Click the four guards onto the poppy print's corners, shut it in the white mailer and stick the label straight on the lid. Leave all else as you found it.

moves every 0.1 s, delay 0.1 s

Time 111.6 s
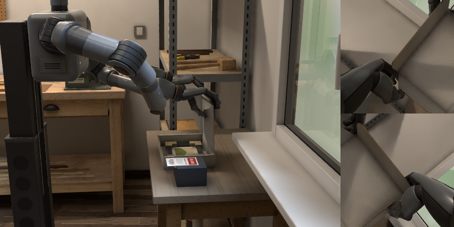C516 R538616674562579495576442529040t518519623i526575624m506575624r485575621e466552592 L530617738559579519419558511024t517473624i525433624m506433625r486432621e411596786

R497498501t499500500i500496500m500495500r500495500 L502497497t502507499i501491500m500492500r499493500
R495497500t499499500 L504496497t502509499i501490500
R496498500i500501500m500495500r500495500 L504496498t502508499i501491500
R498499501m500495500r500495500 L502497499t502505500i500498501r500498500
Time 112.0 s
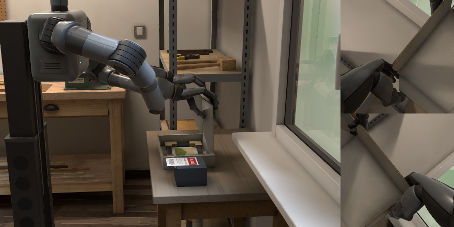C516 R536616674562579496576442529039t516516624i526573624m506570624r485570621e465552591 L531616737559579519419558511041t517482623i526423624m506426625r485426621e412596786

R500500503m500495500r500495500 L501498499i500502501
R501501505m500495500r500495500
R502501504m500495500r500495500 Lt502499500i500502500
R503501502m500495500r500495500
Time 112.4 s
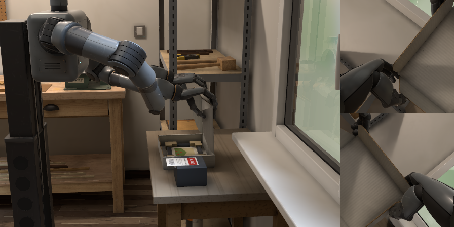C516 R537616675562579496576442529037t515516623i526575624m506564625r486564621e466553592 L532616737559579519419558511043t517485623i526425625m506425625r485425621e412596786

R503501501t502506500i500499500m500499500r500501500 Lt501498500
R503502501t503515498i500494499m500498499 Lt501498500
Rt504524495i499489498m500496497 Lt501497501
Rt503523495i499489498m500493497r500499499
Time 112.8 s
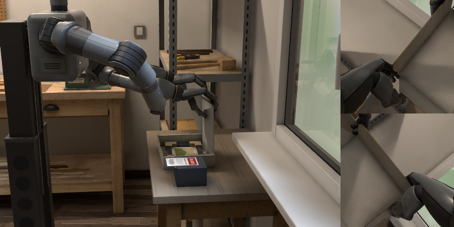C516 R538617675561579496576442529026t516524623i526570624m506563624r486564621e466553593 L532616737559579519419558511041t517483623i526425625m506425625r485425621e412596786

Rt502520495i499488498m500490496r500499500 L500499499
Rt501511497m500490497r500497500 Lt502497500
Rt500509497m500491497
L500499498t502496499
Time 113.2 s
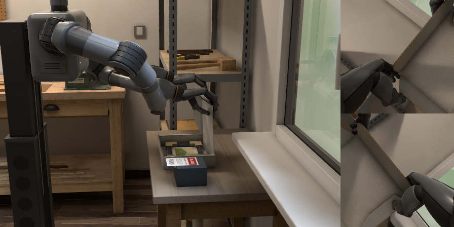C516 R538617675561579496576442529007t517535621i525561622m506556622r486562621e466553593 L532616737559579519419558511041t516483624i526425625m506425625r485425621e412596786

Rt500511497i500494499m500492498r500495500 L497499493
Rm500492498 L494499487t502496499
Rt501512497i500494499m500491498r500495500 L493499485
Rt501513497i500494499m500491497r500497500 L494498486
